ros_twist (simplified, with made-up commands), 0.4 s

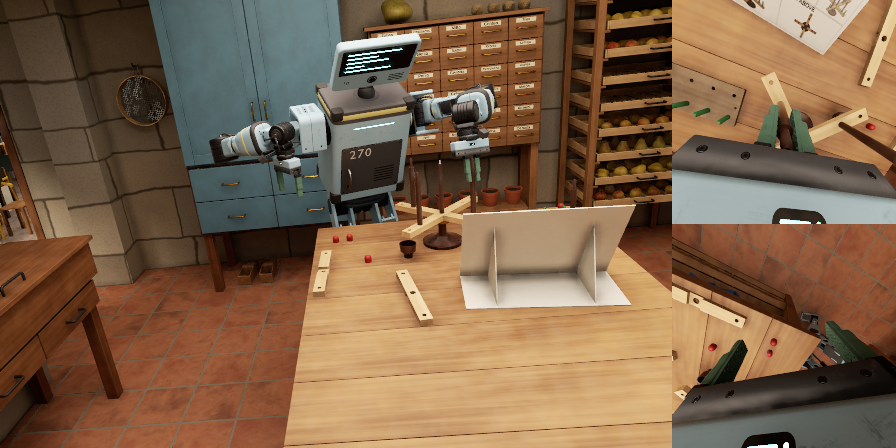R 313 -394 1027, 0 0 -100, -94 -34 0, 110. L 652 142 1057, 27 -4 -96, -18 -98 -1, 17. Base. Camera 2060 -695 1567, -90 23 -36, 29 95 -11

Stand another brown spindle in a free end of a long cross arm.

right_twist: {linear: {x: 0.000, y: 0.000, z: 0.000}, angular: {x: 0.00, y: 0.00, z: 0.00}}
right_gripper: {position: 0.110}
left_twist: {linear: {x: 0.000, y: 0.000, z: -0.032}, angular: {x: 0.00, y: 0.00, z: 0.00}}
left_gripper: {position: 0.000}
cmd_vel: {linear: {x: 0.000, y: 0.000}, angular: {z: 0.000}}
